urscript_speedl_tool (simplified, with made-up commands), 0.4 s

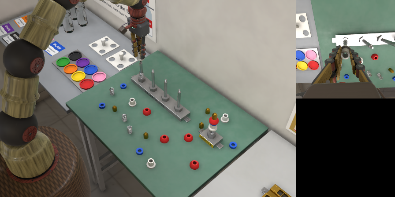R -63 1012 1241, 0 100 0, 64 0 -77, 20. Base. Camera 1203, -2 73 69, 100 3 0

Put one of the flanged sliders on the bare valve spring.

speedl(in_tool([0.002, 0.000, 0.036, 0.00, 0.00, 0.00]), a=5)
rq_move(254)
set_base([0.000, 0.000, 0.000])
